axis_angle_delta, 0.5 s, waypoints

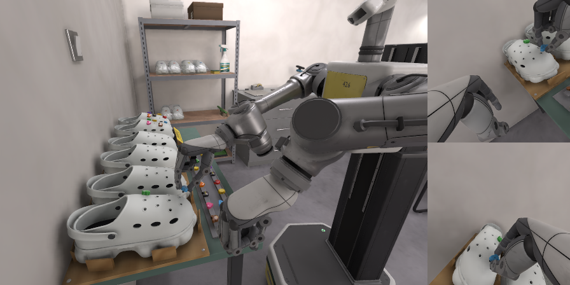R 645 282 127, 35 25 -90, 90 17 40, 4, tips 16 36 134, 17 64 135, 7 49 68, -11 47 60. L 527 450 108, 1 1 -100, -97 -23 -1, 15, tips 15 -29 135, 17 -72 135, 7 -47 81, -11 -44 71. Camera 586 733 430, -3 -92 -39, -100 3 -1

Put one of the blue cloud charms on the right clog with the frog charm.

right position: 0.3 0.2 -0.5; rotation: 0.01 0.03 -1.00 1.5; gripper: 0.0; thumb: 0.1 1.2 -0.4; index: 0.2 -1.2 -0.4; middle: 0.0 -0.1 0.0; ring: 0.0 -0.1 0.0
left position: 0.0 -0.1 0.0; rotation: -0.65 -0.15 -0.74 0.6; gripper: 1.4; thumb: 0.0 0.0 0.0; index: 0.0 0.0 0.0; middle: 0.0 0.0 0.0; ring: 0.0 0.1 0.0
